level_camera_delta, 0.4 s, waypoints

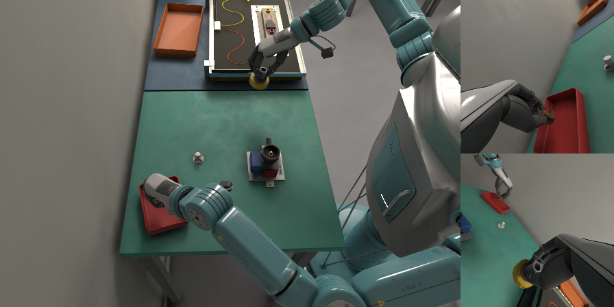R 107 616 679, -20 98 5, -97 -19 -17, 12, tips 16 32 124, 24 59 125, 6 58 125. L -155 703 324, -30 95 7, 78 28 -55, 0, tips 16 -39 124, 24 -60 126, 6 -47 123. Base. Camera 767, 2 84 55, 100 -3 0

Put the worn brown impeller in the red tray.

R500500500500500500488t502515495i498491497m500494497 L502526504500501500500t503491497i498509497m499501499
